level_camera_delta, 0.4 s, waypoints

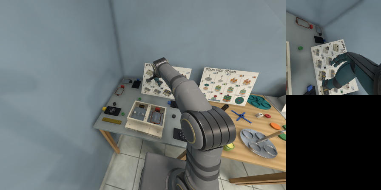R 104 406 524, 29 96 6, -21 0 98, 50, tips 13 8 104, 20 71 106, 6 71 105. Base. Camera 694, 0 71 70, 100 0 0

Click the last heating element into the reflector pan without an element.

R484521545502443496500t500500500i500500500m500500500 B500500500
